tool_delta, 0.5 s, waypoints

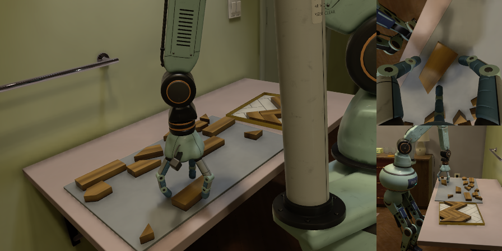R -39 439 638, 0 100 0, -76 0 65, 86, tips 0 -50 147, 44 26 147, -45 26 146. Base. Camera 478, -4 40 92, 100 9 0

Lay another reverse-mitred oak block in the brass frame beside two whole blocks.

R500501508500500500459t500516500i483490500m518490500 B500500500
